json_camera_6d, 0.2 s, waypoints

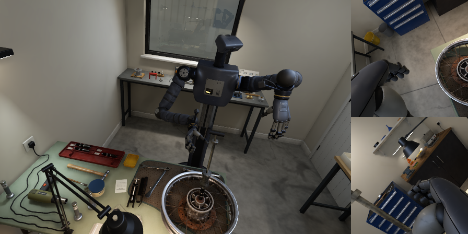R 132 151 1045, 54 57 -62, -83 24 -51, 78, tips 15 0 124, 21 93 126, 4 93 125, -12 94 122, -28 95 107. L 417 40 889, -13 60 79, -5 -80 60, 96, tips 15 12 123, 21 -105 124, 4 -106 126, -13 -107 122, -28 -104 102. Base. Camera 1157, 11 -83 -54
{"right": {"position": [0.132, 0.151, 1.045], "rotation": [0.142, -0.785, -0.603, -0.827, 0.241, -0.508], "gripper": 0.078, "thumb": [0.015, 0.000, 0.124], "index": [0.021, 0.093, 0.126], "middle": [0.004, 0.093, 0.125], "ring": [-0.012, 0.094, 0.122], "little": [-0.028, 0.095, 0.107]}, "left": {"position": [0.417, 0.040, 0.889], "rotation": [-0.990, -0.040, -0.137, -0.050, -0.802, 0.596], "gripper": 0.096, "thumb": [0.015, 0.012, 0.123], "index": [0.021, -0.105, 0.124], "middle": [0.004, -0.106, 0.126], "ring": [-0.013, -0.107, 0.122], "little": [-0.028, -0.104, 0.102]}, "base": [0.000, 0.000, 0.000]}

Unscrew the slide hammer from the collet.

{"right": {"position": [0.131, 0.151, 1.045], "rotation": [0.141, -0.785, -0.603, -0.827, 0.241, -0.508], "gripper": 0.078, "thumb": [0.015, 0.000, 0.124], "index": [0.021, 0.093, 0.125], "middle": [0.004, 0.093, 0.124], "ring": [-0.013, 0.094, 0.121], "little": [-0.028, 0.095, 0.107]}, "left": {"position": [0.415, 0.039, 0.889], "rotation": [-0.990, -0.039, -0.135, -0.049, -0.802, 0.595], "gripper": 0.095, "thumb": [0.015, 0.013, 0.123], "index": [0.021, -0.106, 0.124], "middle": [0.004, -0.106, 0.126], "ring": [-0.013, -0.107, 0.122], "little": [-0.028, -0.104, 0.102]}, "base": [0.000, 0.000, -0.064]}
